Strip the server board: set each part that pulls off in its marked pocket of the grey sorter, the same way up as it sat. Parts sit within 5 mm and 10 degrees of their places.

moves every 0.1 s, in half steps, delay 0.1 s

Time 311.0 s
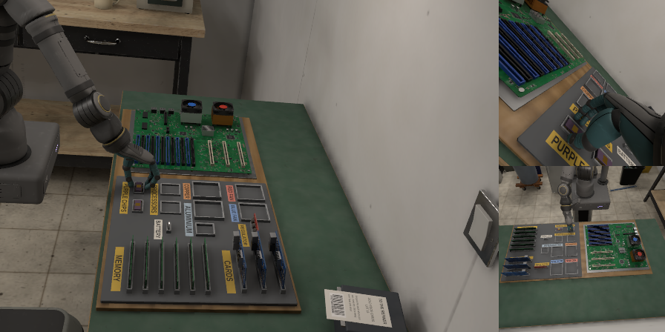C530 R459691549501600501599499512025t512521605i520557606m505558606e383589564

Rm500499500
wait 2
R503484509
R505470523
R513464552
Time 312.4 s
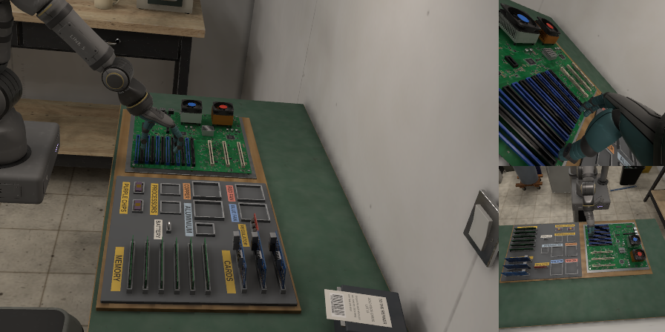C530 R467682583500600500599500513068t513499605i520580606m505580606e379588568

R528480629
R530480629
R528480629
R528480629500500500500
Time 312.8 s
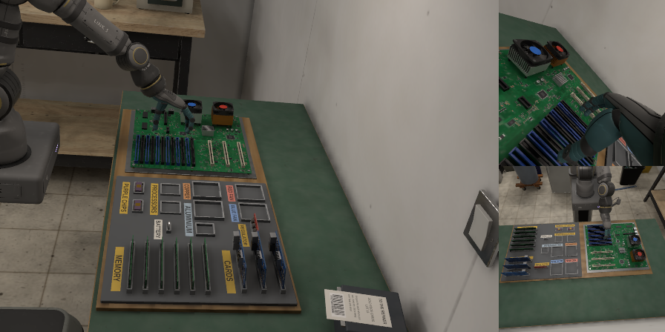C530 R472679604500600500599500512070t513498605i520580606m505580606e385589571

R529480627
R529480627
R529482627
R526486617
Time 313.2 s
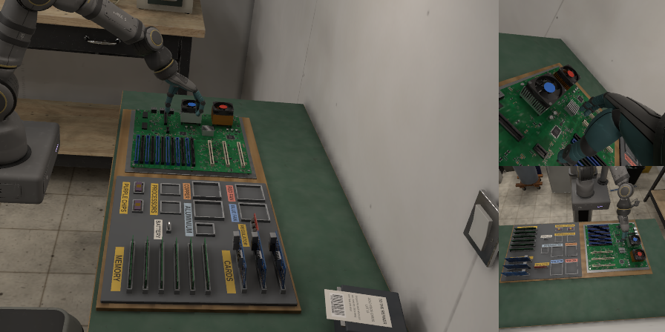C530 R477676625500600500599500512070t513498605i520580606m505580606e395592576

R522492602
R516500576
R511508552
R505508529
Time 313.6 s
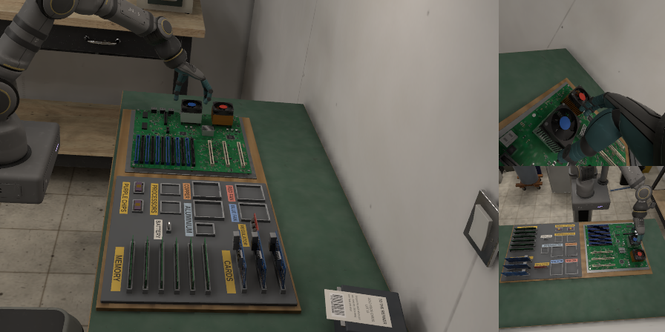C530 R481675642500600500599500512070t513498605i520580606m505581606e403598583

R505506512
hold
hold
hold
hold
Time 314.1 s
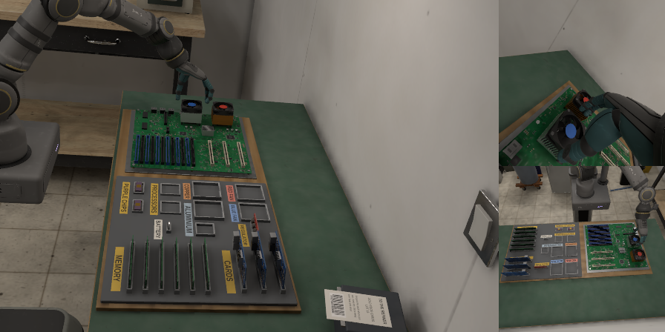C530 R481676644500600500599500512070t513498605i520580606m505581606e405600586

hold
hold
R499498496
hold
hold
R501498498
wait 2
R501508498
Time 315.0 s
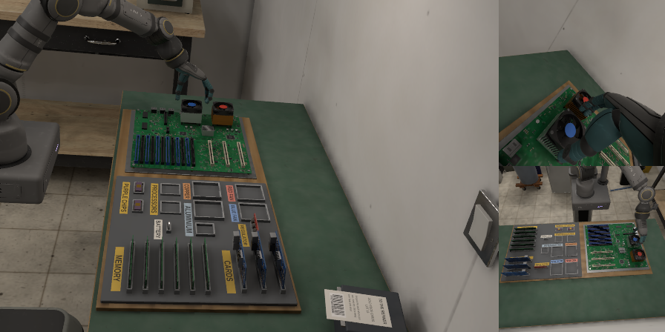C530 R481676644500600500599500512070t513498605i520580606m505581606e405599586

R501516498t500501500i500499500m500498500
R501524498t500502500i501500500m500499500
R501524498t500507501i500497501m500496500
Rt500499500i500501500m500500499
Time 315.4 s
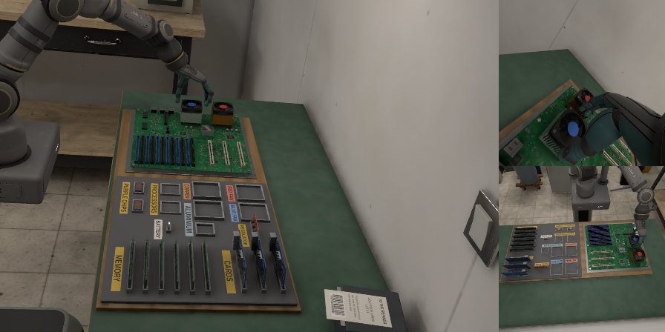C530 R481678644500600500599500512068t513500605i520580606m505579606e405600586

R501508498t500505500i500498500m500497500
Rt500498499i500501499m500501500
Rt500499500i500502500m500498500
Rt500505500i500498500m500494500
Rt500503500i500496500m500495500
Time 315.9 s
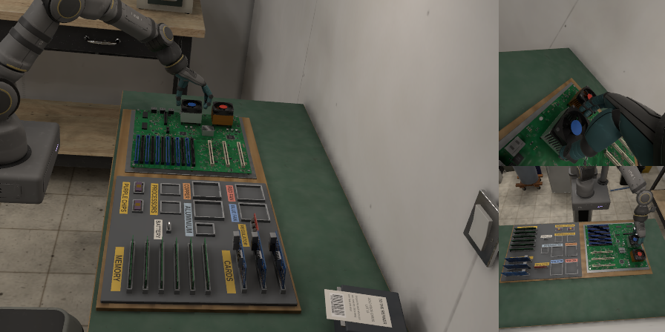C530 R481680644500600500599500512065t513502605i520580606m505578605e406600587

Rt500502499i500497499m500495500
Rt500501499i500498499m500501500
Rt500497500i500496500m500501500
Ri500494500
Ri500494500
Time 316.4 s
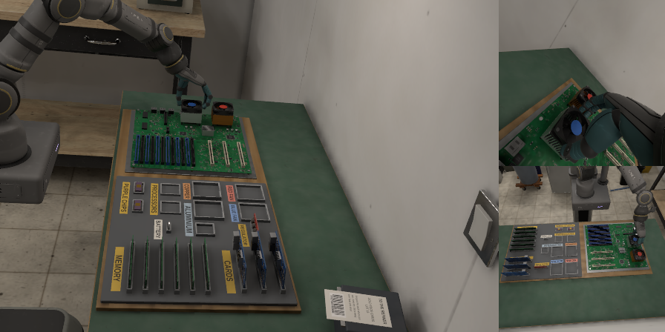C530 R481680644500600500599500512058t513504604i520575605m505574605e406600587

Rt500504500i500499500m500499500
Rt500511500i500496501m500495500
Rt501517499i500493500m500492499
Rt501516499i499492500m500492499
Rt501516499i499490500m500491499
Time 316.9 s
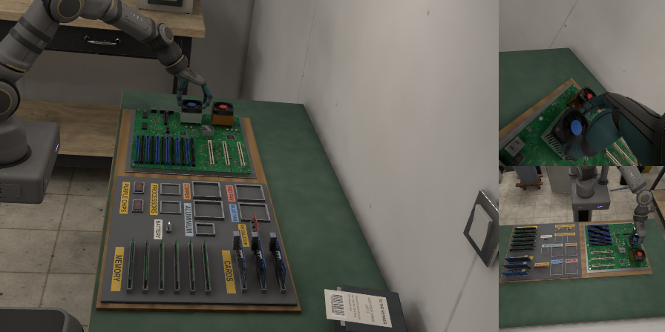C530 R481680644500600500599500512054t513507605i520573606m506573605e406600587

R501494498
R501490498
R501486498i500490499
R501480498
R501474498
R501472498
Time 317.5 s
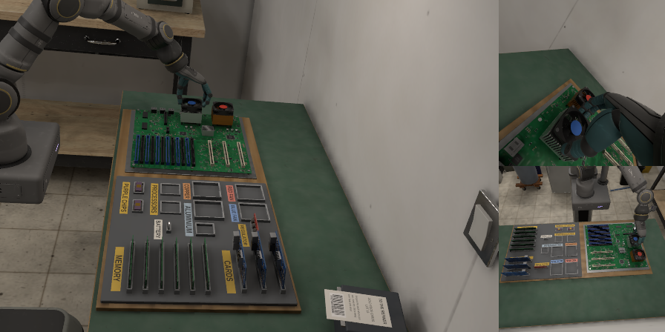C530 R481678644500600500599500512053t513506605i520572606m506572605e405600586

R501476498
hold
hold
hold
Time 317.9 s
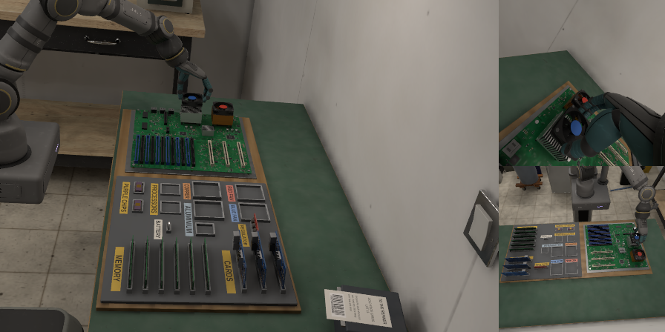C530 R481675644500600500599500512053t513506605i520572605m506572605e404599585

hold
R508500482
R519500460
R533502431
R542504406
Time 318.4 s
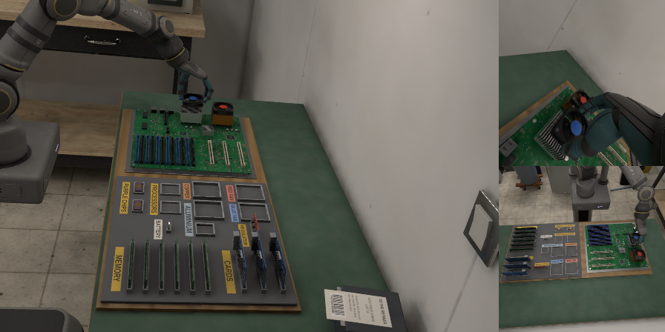C530 R482675642500600500599500512053t513506605i520572605m506572605e404599584

R548508389
R553510378
R555512373e514498448
R558512371
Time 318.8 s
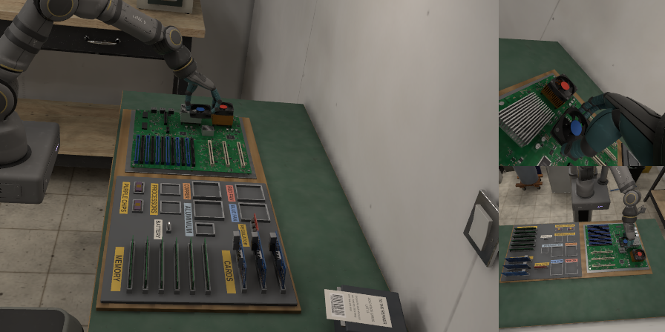C530 R489676625500600500599500512053t513506605i520572605m506572605e404597578

R558514369
R556514369
R556514371
R556514371
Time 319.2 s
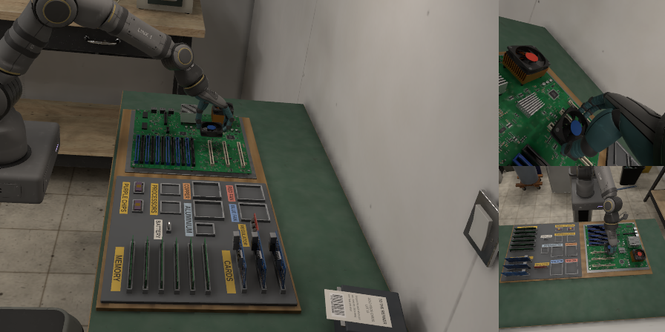C530 R498678604500600500599500512053t513506605i520572605m506572605e408598569

R558514371500502500500
R558514369
R558514369
R556514371
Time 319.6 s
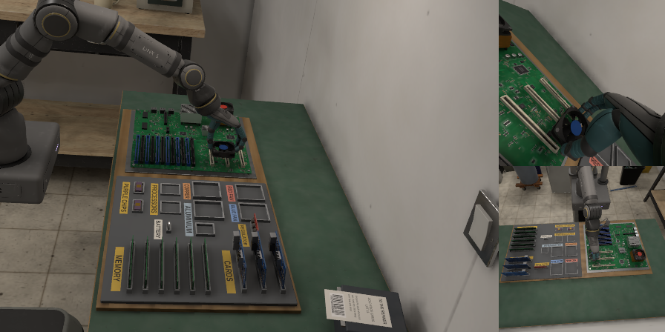C530 R507680583500600500599500512053t513506605i520572605m506572605e412602559

R556514371
R556514371
R556514371
R554514375e532574439
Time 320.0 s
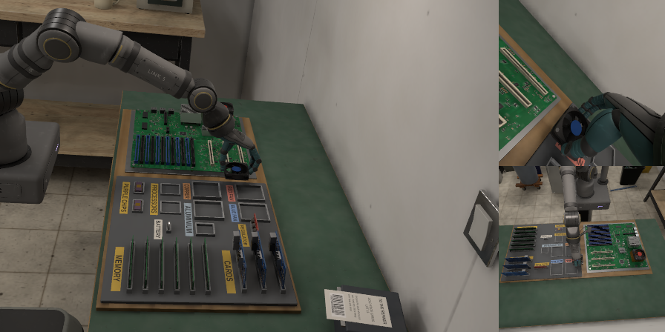C530 R516683562499600500599501512053t513506605i520572605m506572605e417610548

R549514385
R542516402
R531518428
R521518452
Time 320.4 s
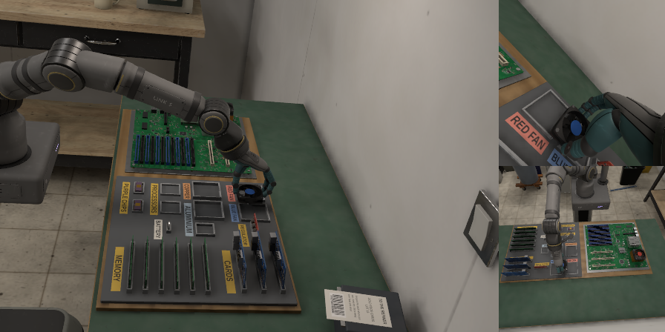C530 R524685543499600500599501512053t513506605i520572605m506572605e422622540

R512514475
hold
hold
Rt502517498
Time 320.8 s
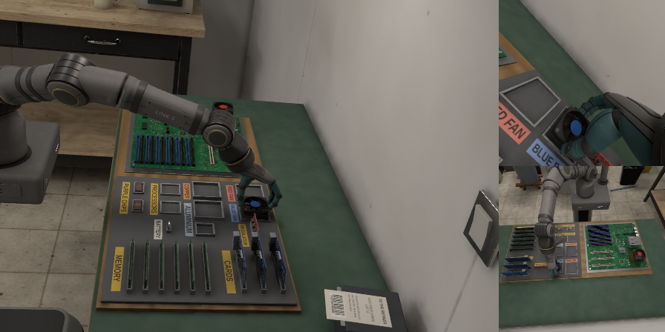C530 R527688537500600500599500512053t513506605i520572605m506572605e425627538

hold
hold
hold
hold
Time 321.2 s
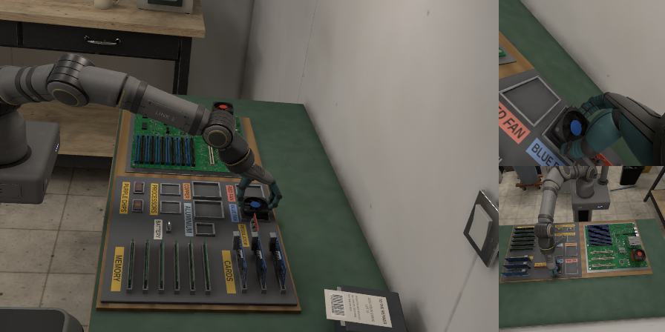C530 R527688536500600500599500512053t514506605i520572605m506572605e425627538

R497498501
hold
hold
hold
hold
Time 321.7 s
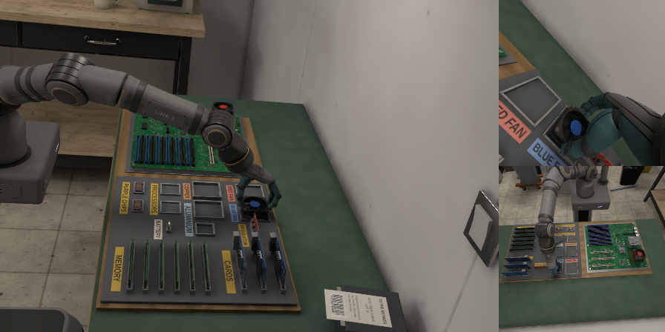C530 R527688537500600500599500512053t514506605i520572605m506572605e425627538

R500502500498498499500
R502504501496496499500
R502508501
R500510500
R500510500
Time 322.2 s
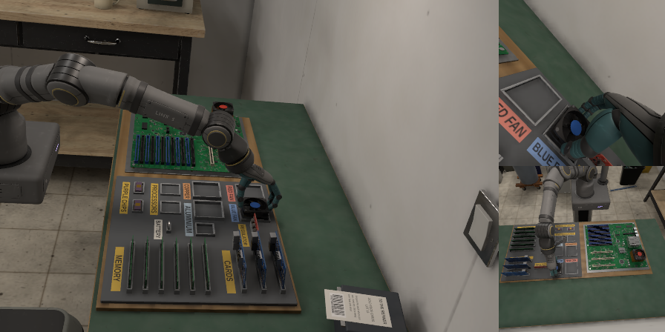C530 R527688537500600499599500513053t514506605i520572605m506572605e425627538

R498510499t500517499i499491500
R500508500
R500508500t500513499i499493500m500494499
Rt500504500i500498500m500498500
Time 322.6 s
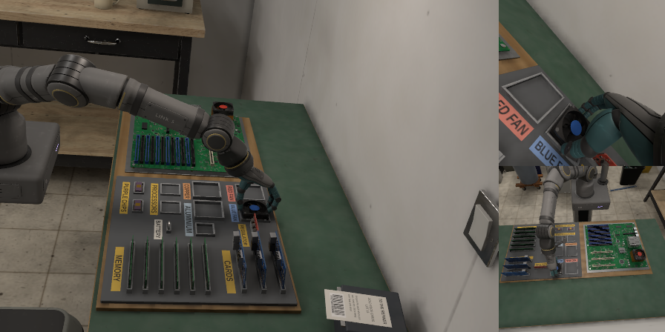C530 R527691537500600498599500513053t513506605i520572606m506572605e425628538

Rt500499500i500501500m500501500
Rm500502500
Rt501499500i500502500m500503500
Rt500498500i500503500m500503500
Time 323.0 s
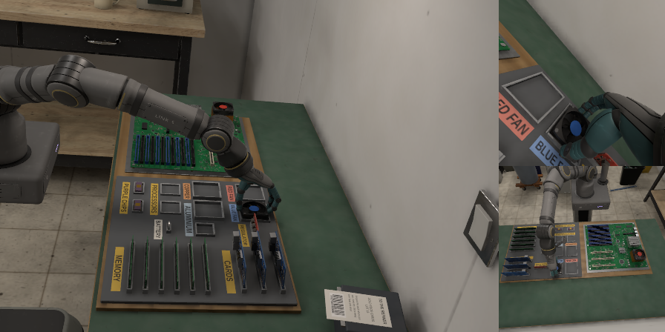C530 R527691537501600498599500513057t513504605i520573606m506573605e425628538

Rt500495500i500506500m500507500
Rm500506500
Ri500504500
Rt499499500
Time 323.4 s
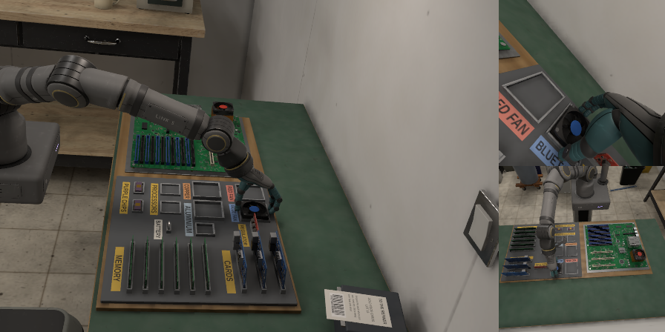C530 R527691537500600498599500513067t513499605i520579606m506579605e425628538

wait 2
R498482506
R496466520
R489460549
R480466582t500499500i500501500
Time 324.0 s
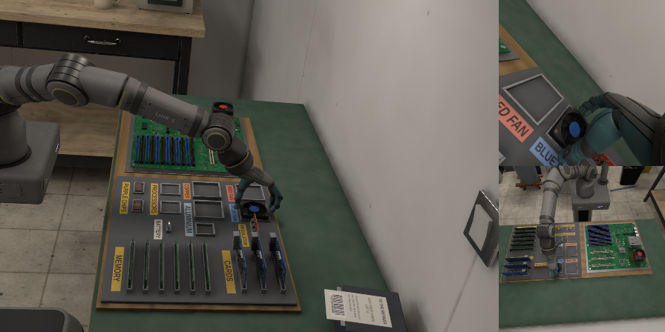C530 R527689537500600498599500513069t513499605i520580606m506580605e425627538

R476474610
R471480625502500501500
R469482631
R468484633502502501500
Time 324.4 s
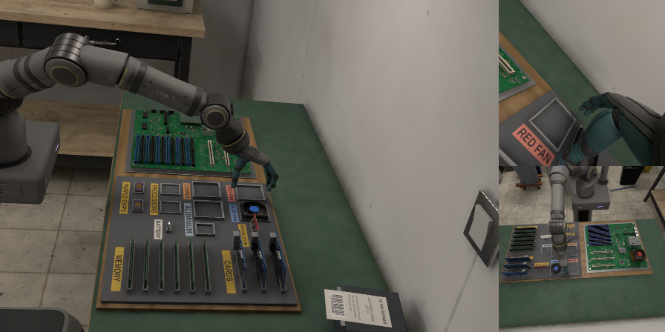C530 R524684553501600498599500513070t513498605i520581606m506580605e422617545

R468484635
R470484635
R470484635e490474564
R470484635
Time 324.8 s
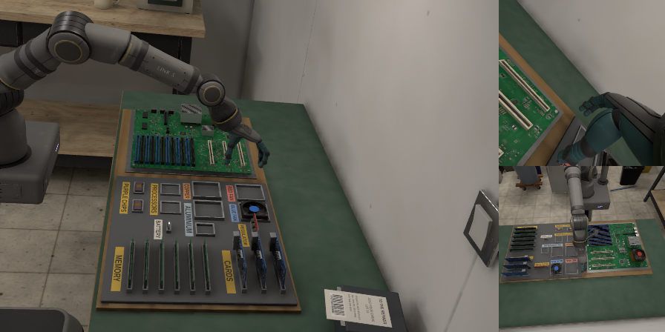C530 R519682575501600499599500512070t513498605i520581606m506580605e420610556

R468484635
R468484635
R468484633
R470482633
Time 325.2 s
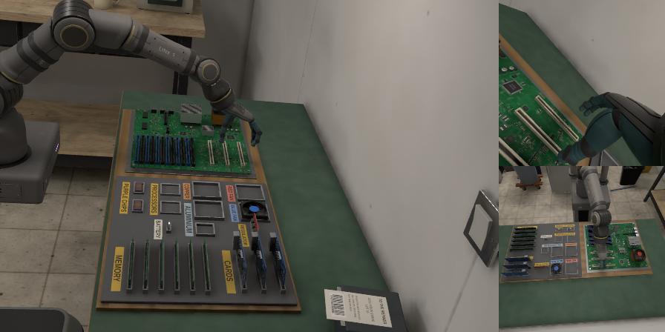C530 R514679597500600499599500512070t513498605i520581606m506580605e419607566

R470482635502500501500
R470484635
R468484633
R469486631
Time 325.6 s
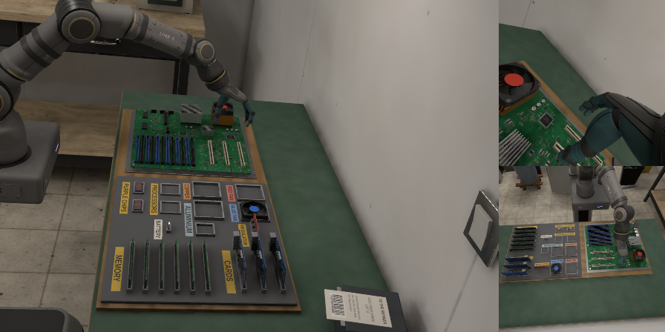C530 R509676620500600500599500512070t513498605i520581606m506580605e418607577

R473488619
R476492602
R482500576
R488506551
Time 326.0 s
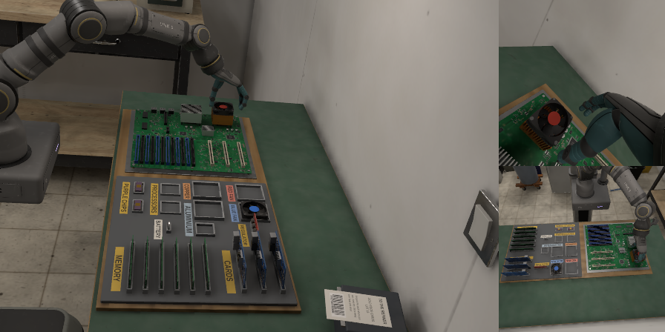C530 R505675640500600500599500512070t513498605i520581606m506580605e418611588

R493508527
hold
hold
hold
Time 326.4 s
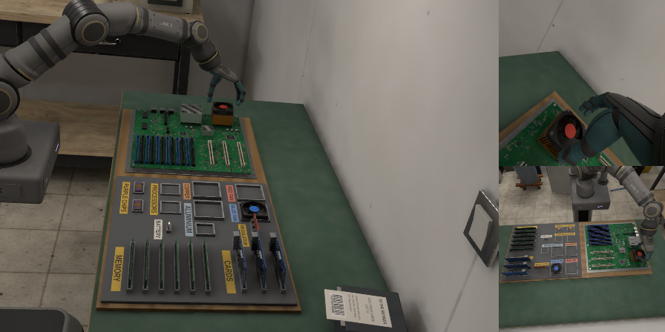C530 R504676647500600500599500512070t513498605i520581606m506580605e418614592

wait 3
R501498496
hold
R501498496
hold
hold
R501508498
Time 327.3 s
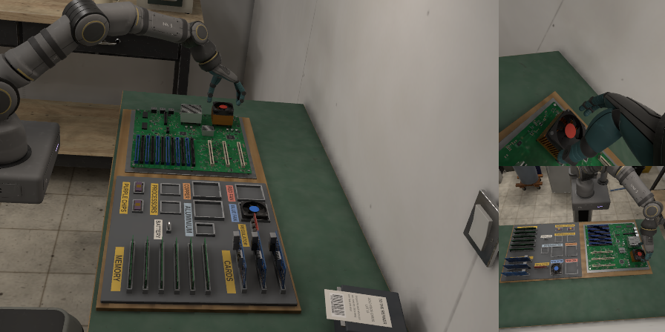C530 R504676647500600500599500512070t513498605i520581606m506580605e419614591

R499516497t500502500i500498500m500499500
R499524497t500503500i500499500m500498500
R499522497t500509501i499497500m499495500
R501516498t500501500i499500500m500499500
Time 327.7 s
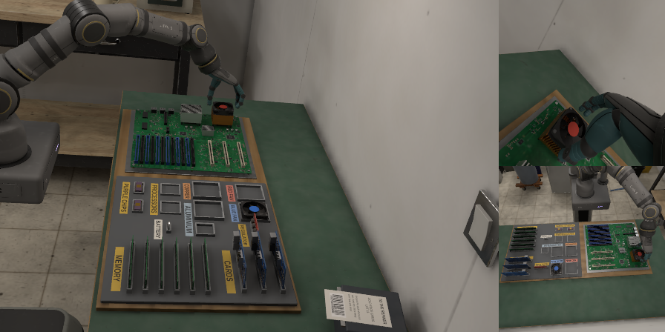C530 R503678647500600500599500512067t513500605i520579606m506579605e419614592

Ri500499500m500501500
hold
Rt500501500i500499500m500497500
Rt500504500i500496500m500495500
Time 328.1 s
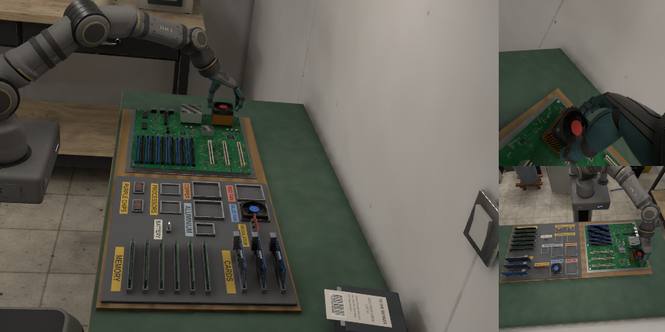C530 R504680647500600500599500512065t513501605i520578606m506578605e419614592

hold
Ri500496500m500495500
Rt500503500i500496500m500495500
Rt500503500m499500500
Rt500498500i500496500m500501500
Rt500503500i500499500m500498500
Rt500510500i500497500m500493499
Rt501517499i499493500m500491499
